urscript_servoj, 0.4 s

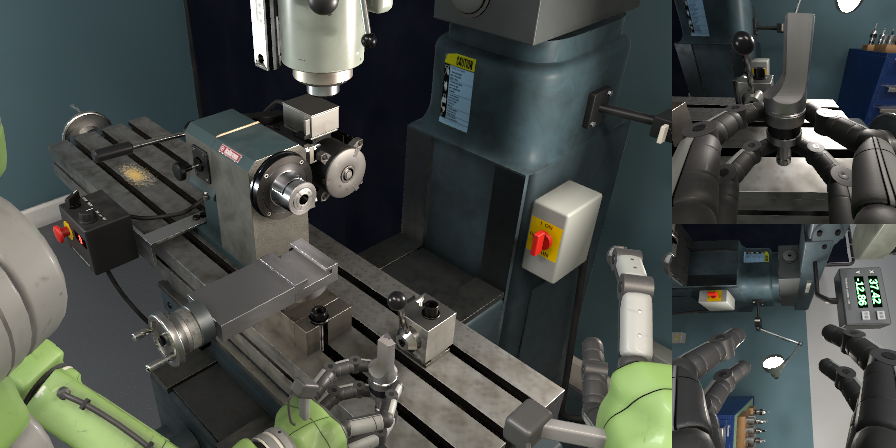R joints 61 -16 77 58 134 -119 -21, 480 -403 367, 80 59 0, 0 0 100, 70, tips 19 -43 147, 18 43 147, -18 43 147, -18 -43 147. L joints -64 -17 69 15 61 76 2, 495 -139 60, 100 0 -6, 0 -100 0, 28, tips 18 22 146, 18 -22 146, -18 -12 146, -18 12 146. Torso joints 758. Camera 80 -535 685, 55 63 -55, 75 -66 -1
servoj([1.0628, -0.2726, 1.3389, 1.0111, 2.3348, -2.0736, -0.3590]) # right
rq_move(114) # right
set_thumb([0.019, -0.043, 0.147]) # right
set_index([0.018, 0.043, 0.147]) # right
set_middle([-0.018, 0.043, 0.147]) # right
set_ring([-0.018, -0.043, 0.147]) # right
servoj([-1.1170, -0.2964, 1.2043, 0.2623, 1.0646, 1.3322, 0.0408]) # left
rq_move(198) # left
set_thumb([0.018, 0.022, 0.146]) # left
set_index([0.018, -0.022, 0.146]) # left
set_middle([-0.018, -0.012, 0.146]) # left
set_ring([-0.018, 0.012, 0.146]) # left
set_torso([0.758])

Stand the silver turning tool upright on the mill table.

servoj([1.0622, -0.2770, 1.3412, 1.0158, 2.3341, -2.0723, -0.3575]) # right
set_thumb([0.019, -0.044, 0.147]) # right
servoj([-1.1176, -0.2994, 1.2082, 0.2638, 1.0659, 1.3321, 0.0393]) # left
rq_move(228) # left
set_thumb([0.018, -0.006, 0.132]) # left
set_index([0.018, 0.018, 0.123]) # left
set_middle([-0.018, 0.027, 0.120]) # left
set_ring([-0.018, -0.029, 0.119]) # left
